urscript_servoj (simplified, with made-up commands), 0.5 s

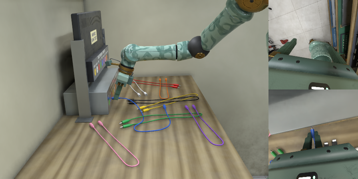R joints -26 38 65 68 68 -80 20, 99 -787 834, 19 -32 -93, -87 -50 0, 11. L joints 29 -13 12 98 55 -164 58, 461 243 885, 0 0 -100, 0 -100 0, 110. Torso joints 372. Base. Camera 1007 -89 1230, -79 -52 -31, -54 84 -5
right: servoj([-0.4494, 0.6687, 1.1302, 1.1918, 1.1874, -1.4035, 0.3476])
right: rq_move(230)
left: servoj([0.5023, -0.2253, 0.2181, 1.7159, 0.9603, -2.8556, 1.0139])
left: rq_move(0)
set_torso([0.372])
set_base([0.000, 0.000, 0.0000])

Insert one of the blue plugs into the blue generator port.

right: servoj([-0.4093, 0.7218, 1.1092, 1.0930, 1.1771, -1.3673, 0.3076])
right: rq_move(255)
left: servoj([0.5031, -0.2288, 0.2138, 1.7151, 0.9561, -2.8563, 1.0178])
set_base([0.000, 0.000, -0.0003])
